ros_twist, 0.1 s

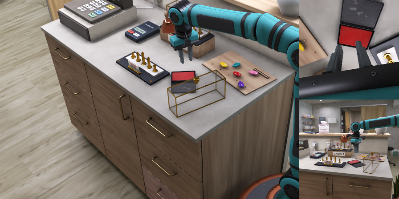R 568 324 975, 1 -4 -100, -16 99 -4, 28. Base. Camera -875 661 1971, 77 -8 -63, -19 -98 -10

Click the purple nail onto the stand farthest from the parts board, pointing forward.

twist: {linear: {x: -0.121, y: -0.198, z: 0.003}, angular: {x: -0.04, y: 0.00, z: -0.36}}
gripper: {position: 0.028}
cmd_vel: {linear: {x: 0.000, y: 0.000}, angular: {z: 0.00}}
